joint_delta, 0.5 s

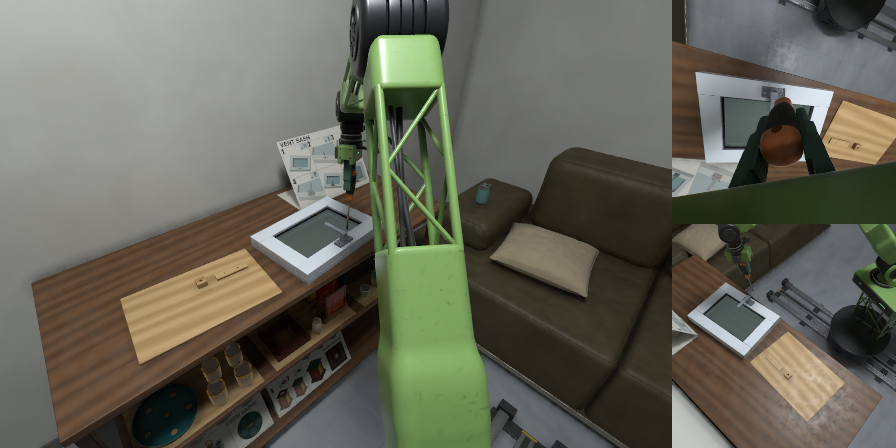R joints 19 37 86 3 68 112, 832 -262 258, -16 11 -98, -72 67 19, 31. Torso joints 598. Camera 20 157 738, 75 -35 -56, -42 -91 0

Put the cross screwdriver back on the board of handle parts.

R489526462481679271470
